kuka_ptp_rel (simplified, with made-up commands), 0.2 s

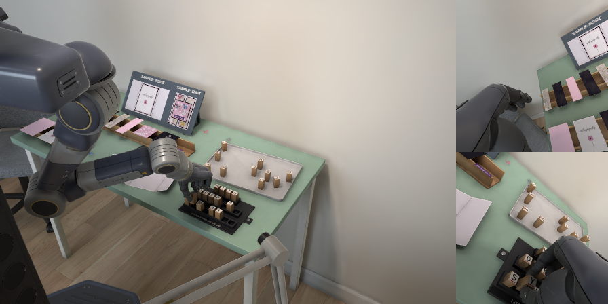R joints 83 -28 -22 130 18 -80 -51, 281 -334 59, 0 0 -100, 97 -26 0, 4, tips 15 33 124, 16 59 126, 7 45 63, -10 42 56, -22 42 51. L joints 70 72 -52 111 65 -98 24, 455 330 321, 0 0 -100, -100 0 0, 96, tips 15 12 123, 21 -106 124, 4 -106 125, -13 -107 122, -28 -104 102. Torso joints 499. Base. Camera -504 -684 801, 78 25 -57, 30 -95 0

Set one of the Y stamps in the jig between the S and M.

R: PTP_REL {A1 0.01, A2 0.62, A3 0.01, A4 -1.12, A5 0.19, A6 0.55, A7 -0.05}
R: GRIP(0.0)
